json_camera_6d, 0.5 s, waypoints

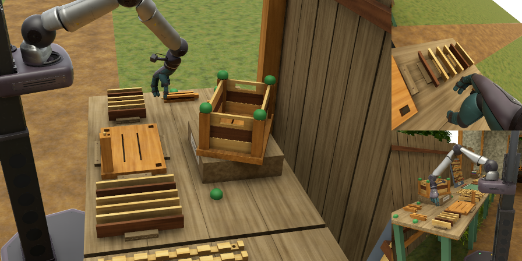R -149 -153 1960, 0 96 27, -61 -21 76, 48, tips 15 15 124, 24 79 125, 7 78 125, -10 40 66, -22 39 60. Base. Camera 977, 1 -86 -51
{"arm": {"position": [-0.149, -0.153, 1.960], "rotation": [-0.789, 0.167, -0.591, -0.614, -0.208, 0.761], "gripper": 0.048, "thumb": [0.015, 0.015, 0.124], "index": [0.024, 0.079, 0.125], "middle": [0.007, 0.078, 0.125], "ring": [-0.010, 0.040, 0.066], "little": [-0.022, 0.039, 0.060]}, "base": [0.000, 0.000, 0.000]}

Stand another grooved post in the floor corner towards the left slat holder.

{"arm": {"position": [-0.069, -0.195, 2.133], "rotation": [-0.965, 0.258, -0.052, -0.180, -0.499, 0.848], "gripper": 0.048, "thumb": [0.015, 0.016, 0.124], "index": [0.024, 0.079, 0.126], "middle": [0.007, 0.079, 0.125], "ring": [-0.010, 0.040, 0.065], "little": [-0.021, 0.039, 0.060]}, "base": [0.000, 0.000, 0.000]}
